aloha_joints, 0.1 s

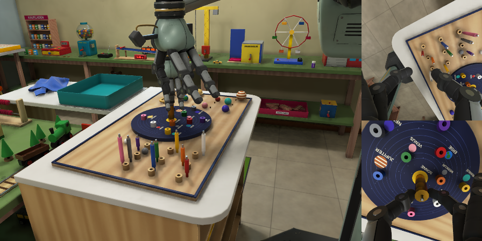R joints 91 2 -106 66 -75 10 31, 574 22 100, -4 4 -100, -57 82 6, 16, tips 0 -18 144, 23 87 141, 0 16 146, -23 87 141. L joints -25 122 26 128 -70 21 -61, 406 358 256, 0 -1 -100, 89 -45 0, 30, tips 0 25 145, 23 -101 131, 0 -23 147, -23 -101 131. Torso joints 760. Base. Camera 162 891 435, 36 -84 -40, -92 -38 -3
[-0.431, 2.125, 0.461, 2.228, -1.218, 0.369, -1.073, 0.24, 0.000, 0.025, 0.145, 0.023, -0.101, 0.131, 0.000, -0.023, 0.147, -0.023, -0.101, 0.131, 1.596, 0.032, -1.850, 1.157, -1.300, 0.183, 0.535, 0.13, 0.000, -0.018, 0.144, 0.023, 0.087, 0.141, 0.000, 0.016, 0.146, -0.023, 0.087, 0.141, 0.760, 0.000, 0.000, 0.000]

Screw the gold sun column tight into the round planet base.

[-0.432, 2.125, 0.460, 2.227, -1.217, 0.369, -1.074, 0.24, 0.000, 0.025, 0.145, 0.023, -0.103, 0.129, 0.000, -0.023, 0.147, -0.023, -0.103, 0.128, 1.574, 0.058, -1.806, 1.189, -1.306, 0.120, 1.015, 0.01, 0.000, -0.002, 0.138, 0.023, 0.089, 0.140, 0.000, -0.010, 0.134, -0.023, 0.089, 0.140, 0.760, 0.000, 0.000, 0.000]
